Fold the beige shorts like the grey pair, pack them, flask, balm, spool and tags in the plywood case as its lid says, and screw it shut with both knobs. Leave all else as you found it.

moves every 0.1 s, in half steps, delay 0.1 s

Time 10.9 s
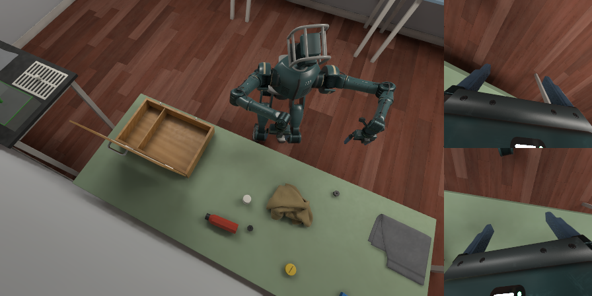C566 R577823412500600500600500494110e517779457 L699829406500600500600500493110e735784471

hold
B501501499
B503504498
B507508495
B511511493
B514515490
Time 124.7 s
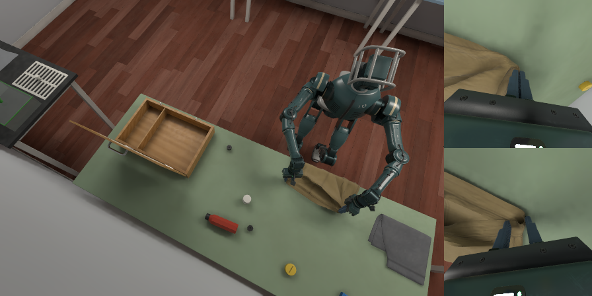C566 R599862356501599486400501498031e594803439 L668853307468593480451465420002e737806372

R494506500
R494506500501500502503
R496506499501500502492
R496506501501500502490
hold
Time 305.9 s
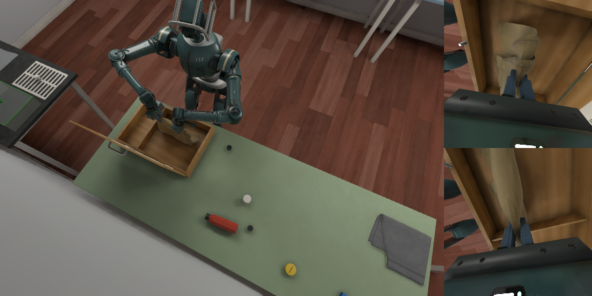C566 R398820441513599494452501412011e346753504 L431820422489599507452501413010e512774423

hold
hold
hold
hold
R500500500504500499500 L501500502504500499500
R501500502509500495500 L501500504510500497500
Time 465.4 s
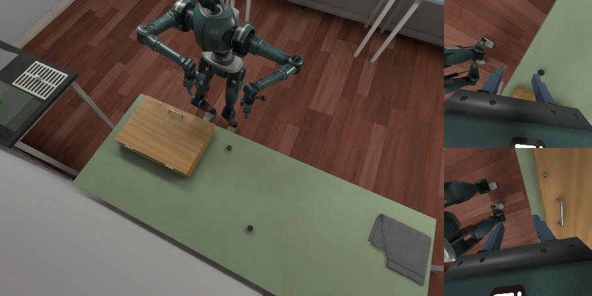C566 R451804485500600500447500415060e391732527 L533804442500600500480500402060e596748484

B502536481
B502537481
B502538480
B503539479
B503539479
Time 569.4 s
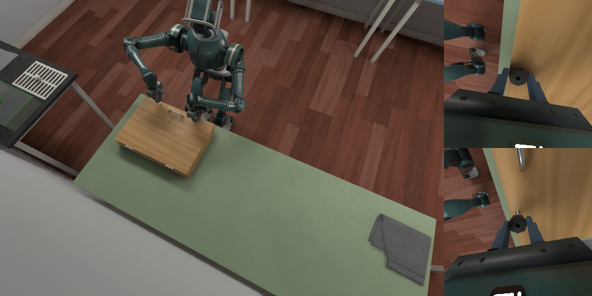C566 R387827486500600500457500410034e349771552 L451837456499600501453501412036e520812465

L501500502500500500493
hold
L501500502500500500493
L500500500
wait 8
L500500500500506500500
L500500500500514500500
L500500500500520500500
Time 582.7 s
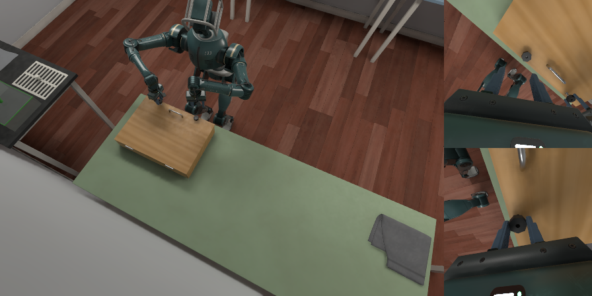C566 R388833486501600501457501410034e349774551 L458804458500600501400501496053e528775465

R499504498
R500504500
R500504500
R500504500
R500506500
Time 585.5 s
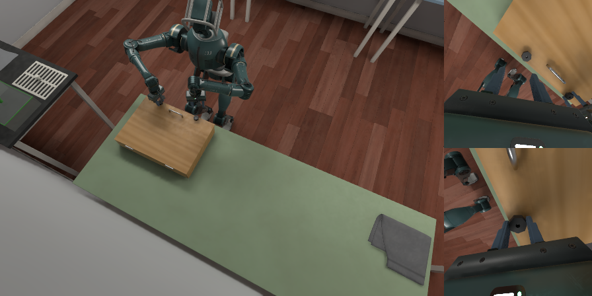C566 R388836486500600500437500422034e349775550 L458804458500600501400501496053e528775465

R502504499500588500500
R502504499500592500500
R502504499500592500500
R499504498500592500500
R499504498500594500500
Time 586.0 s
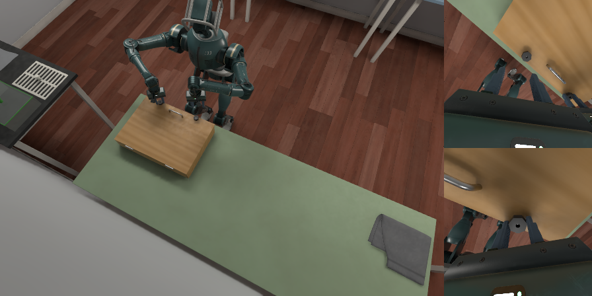C566 R388836486500600500400500502034e349774550 L458804458500600501400501496053e528775465

R499504498500590500500
R499504498500578500500
R499504498500562500500
R499502498500544500500
R499502498500528500500
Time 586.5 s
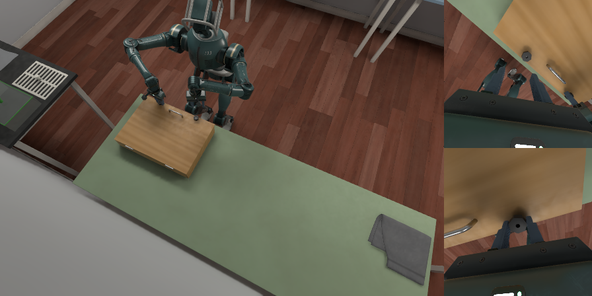C566 R388836486500600500420500560034e350773550 L458804458500600501400500496053e528775465

hold
hold
R499502498500500500507
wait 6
R499502498500506500500
R499502498500518500500
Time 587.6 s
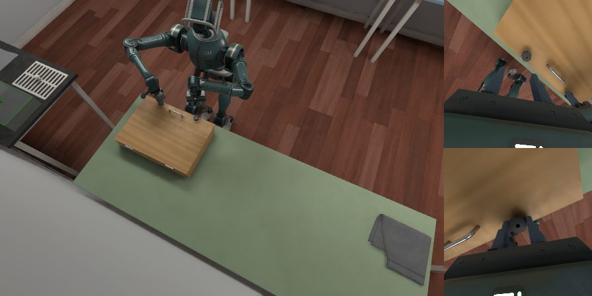C566 R388836486501600500426500567034e350773550 L458804458500600501400501496053e528775465

R499502498500528500500
R499502498500532500500
R499502498500532500500
R499502498500530500500
R499502498500530500500
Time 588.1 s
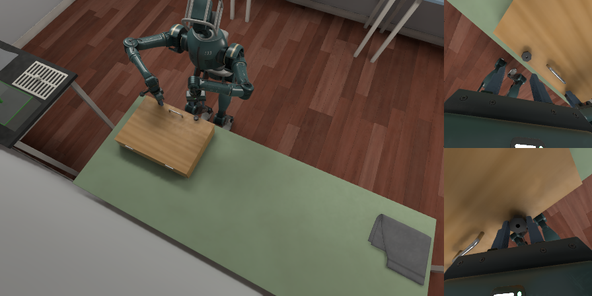C566 R388836486501600500445500584034e350773550 L458804458500600501400500496053e528775465

R498502501500532500500
R498502501500532500500
R497502499501530502500
R499502498501530502500
R499502498500532500500
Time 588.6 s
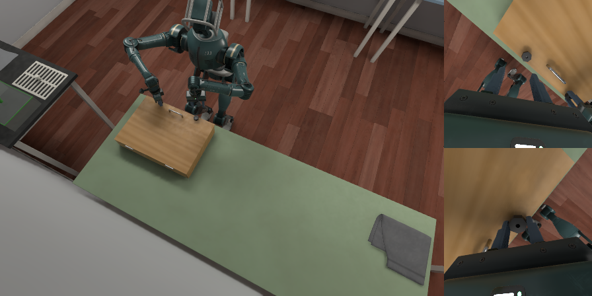C566 R388836486500600500471500596034e350772550 L458804458500600501400500496053e528775465

R497502499500532500500
R498502501500530500500
R499502498500530500500
R499502498500530500500
R499502498500530500500
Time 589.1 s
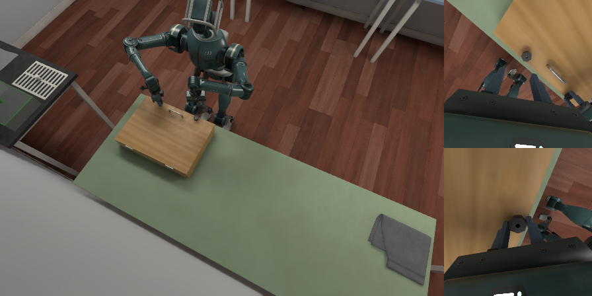C566 R388836486500600500500500600034e350771550 L458804458500600501400500496053e528775465

R499502498500530500500
R499502498500526500500
hold
hold
R500500500500500500518
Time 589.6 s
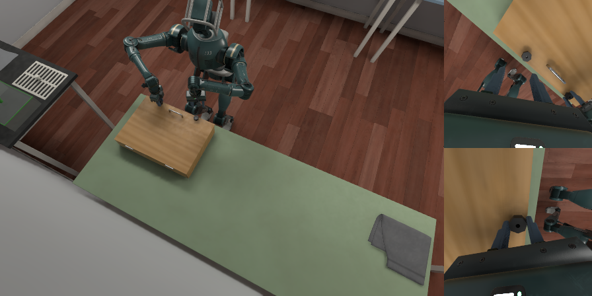C566 R388836486500600500520500598034e350771550 L458804458500600501400500496053e528775465

hold
hold
hold
hold
hold
R500500500500478500500
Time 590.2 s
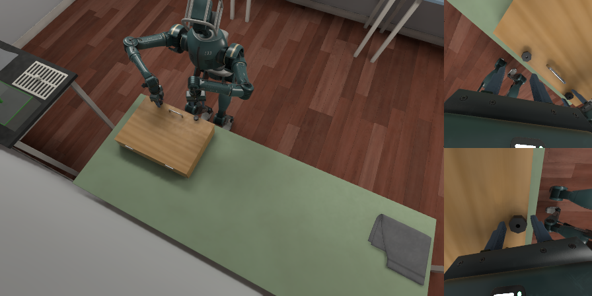C566 R388836486500600500520500598052e350771550 L458804458500600501400501496053e528775465

R500500500500430500500
R500500500500394500500
R498500501500384500500
R497500499500382500500
R500502500500382500500
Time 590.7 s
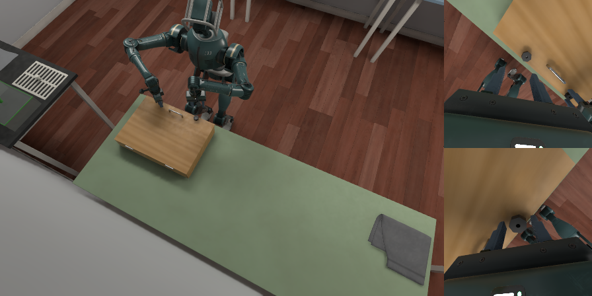C566 R388836486500600500445500583052e349775550 L458804458500600501400501496053e528775465

R500500500500382500500
R500500500500382500500
R498500501500382500500
R498500501500382500500
R500500500500382500500
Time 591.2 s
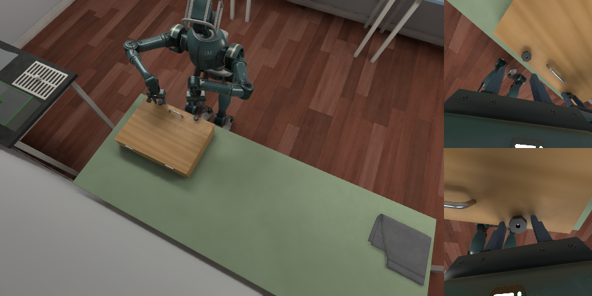C566 R388836486500600501401500486052e349778550 L458804458500600501400501496053e528775465

R500500500500380500500
R500500500500380500500
R500500500500382500500
R500500500500406500500
R500500500500452500500
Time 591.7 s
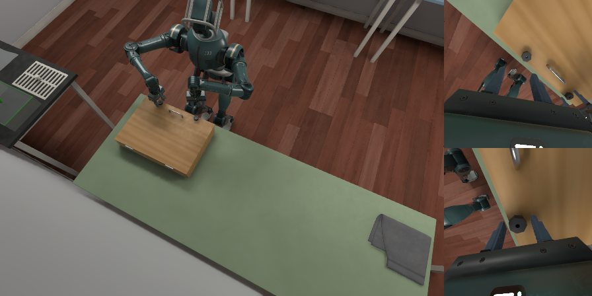C566 R388836486500600500468500405052e348781550 L458804458500600501400501496053e528775465

R500500500500486500500
hold
hold
hold
R500500500500500500497
hold
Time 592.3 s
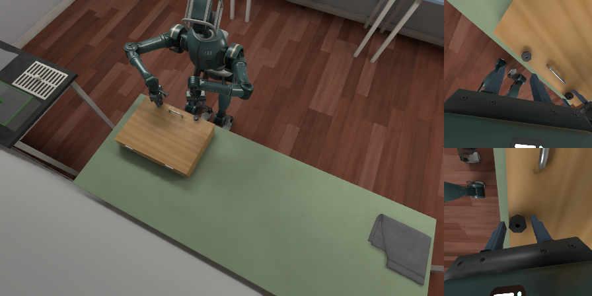C566 R388836486500600500480500402051e348781550 L458804458500600501400501496053e528775465

R501500502500500500497
hold
R500500500500500500497
hold
R500500500500500500497
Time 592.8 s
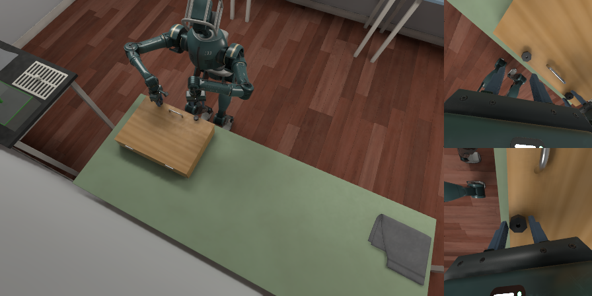C566 R388836486500600500480500402043e348781550 L458804458500600501400501496053e528775465

hold
R500500500500500500497
hold
R500500500500500500497
hold
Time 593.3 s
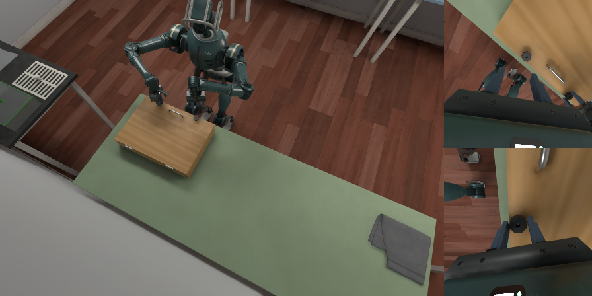C566 R388836486500600500480500402035e348781550 L458804458500600501400501496053e528775465

R500500500500500500497
hold
R500500500500500500497
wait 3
R500500500500500500497
hold
hold
R500500500500516500500
R500502500500546500500
R500502500500568500500
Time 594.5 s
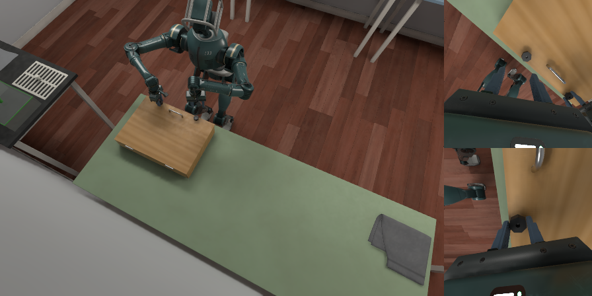C566 R388836486500600500465500406034e348781550 L458804458500600501400501496053e528775465

R502502499500576500500
R502500499500576500500
R502500499499576498500
R502500499499576498500
R500500500500576500500
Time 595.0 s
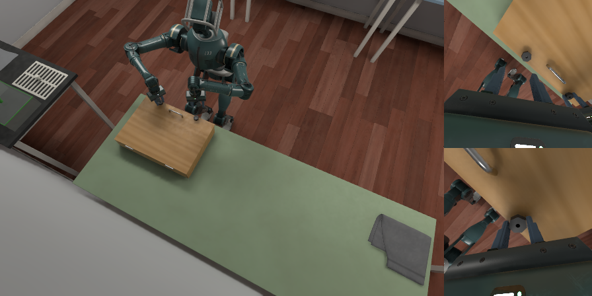C566 R388836486501600500412501453034e348781550 L458804458500600501400501496053e528775465

R500500500500576500500
R500500500500576500500
R500500500500576500500
R500500500500578500500
R500500500500578500500
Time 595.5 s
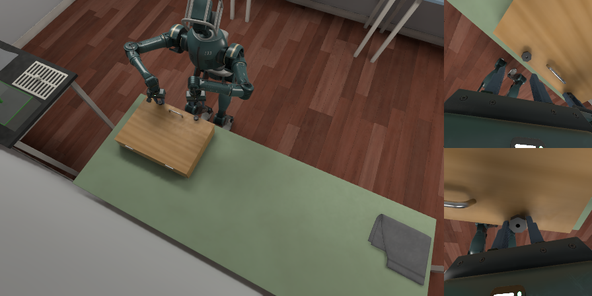C566 R388836486500600500403500524034e348780550 L458804458500600501400501496053e528775465

R500500500500576500500
R500500500500576500500
R500500500500576500500
R500500500500576500500
R500500500500576500500
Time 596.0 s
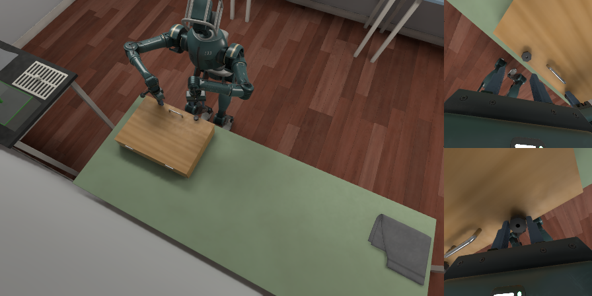C566 R388836486500600500443500582034e348780550 L458804457500600501400501496053e528775465

R500500500500578500500
R500500500500578500500
R500500500500576500500
R500500500500576500500
R500500500500576500500
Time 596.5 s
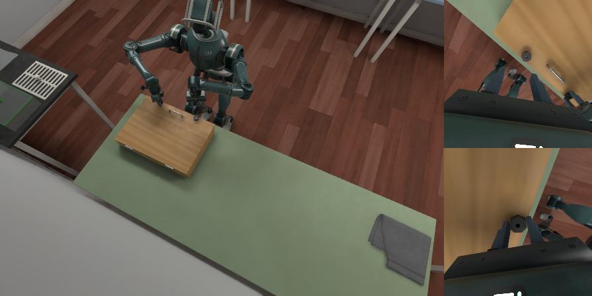C566 R388836486500600500512500599034e348779550 L458804458500600501400501496053e528775465

R500500500500576500500
R500500500500562500500
R500500500500532500500
hold
hold
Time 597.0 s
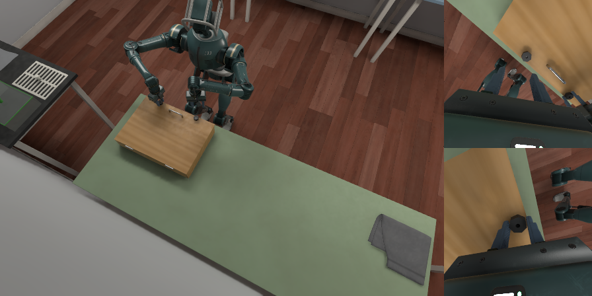C566 R388836486500600500553500585034e349779550 L458804458500600501400501496053e528775465

R500500500500500500518
hold
hold
hold
hold
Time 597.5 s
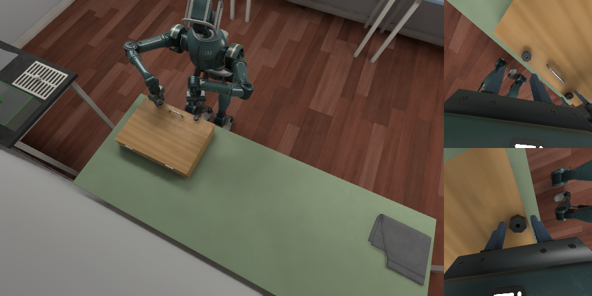C566 R388836486500600500553500585052e349779550 L458804458500600501400501496053e528775465

hold
R500500500500478500500
R500500500500430500500
R498500501500396500500
R498500501500384500500
R500500500500382500500
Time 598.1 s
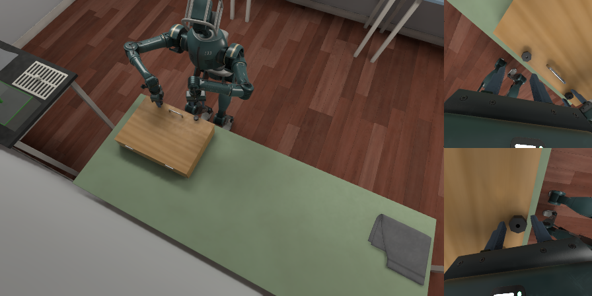C566 R388836486500600500488500599052e348780550 L458804458500600501400501496053e528775465

R500500500500382500500
R499500498500380500500
R500500500500380500500
R502500499500382500500
R500500500500382500500
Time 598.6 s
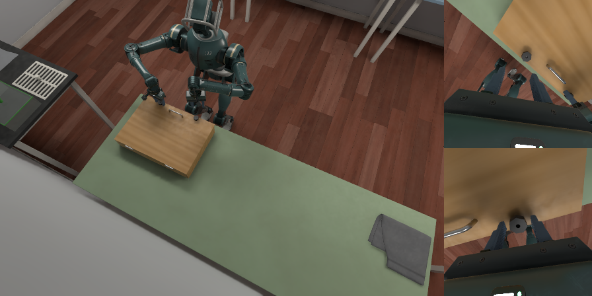C566 R388836486500600501405500532052e348783550 L458804458500600501400501496053e528775465

R498500501500382500500
R498500501500382500500
R500500500500382500500
R502500499500382500500
R500500500500404500500
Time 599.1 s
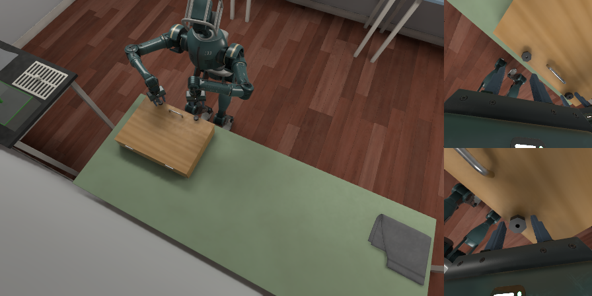C566 R388836486500600501430500428052e348785549 L458804458500600501400501496053e528775465

R501500502500450500500
hold
R500500500
hold
hold
R499500498500500500497
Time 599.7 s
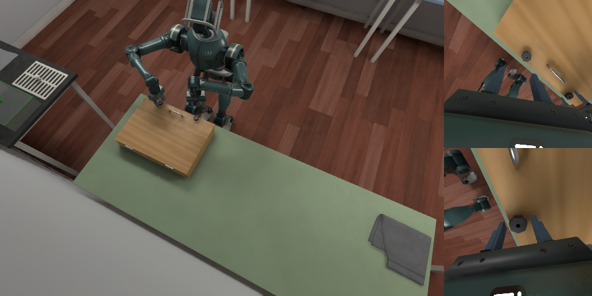C566 R388836486500600501447501415051e348786549 L458804458500600501400501496053e528775465

hold
R500500500500500500497
hold
R500500500500500500497
hold
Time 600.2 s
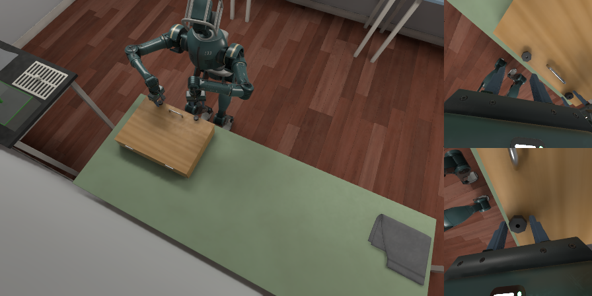C566 R388836486500600501448501415043e348786549 L458804458500600501400501496053e528775465

R500500500500500500497
hold
R500500500500500500497
hold
R500500500500500500497
